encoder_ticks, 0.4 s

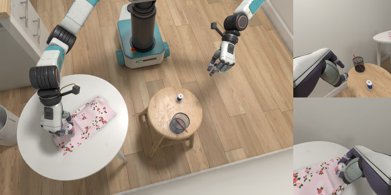R joints 63 47 -8 86 39 -85 29, 705 -454 680, 8 16 -98, 90 -43 0, 12, tips 15 32 122, 24 60 122, 6 57 123, -8 29 64, -17 31 57. L joints 116 76 -111 130 29 -25 85, 580 171 668, 23 -47 -85, -92 16 -35, 5, tips 15 -31 122, 16 -64 123, 7 -36 87, -8 -32 79, -18 -32 70. Torso joints 81. Camera 937 -235 1387, -38 12 -92, 24 97 3
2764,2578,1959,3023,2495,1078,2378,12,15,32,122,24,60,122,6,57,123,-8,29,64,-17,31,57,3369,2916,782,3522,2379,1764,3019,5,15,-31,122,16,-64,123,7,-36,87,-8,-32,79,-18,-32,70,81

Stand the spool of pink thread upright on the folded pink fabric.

2735,2571,1960,3014,2487,1113,2375,0,16,43,119,23,57,121,6,50,120,-8,29,63,-16,30,58,3369,2917,782,3522,2380,1764,3018,5,14,-30,122,16,-65,122,7,-36,87,-8,-32,78,-18,-33,71,81
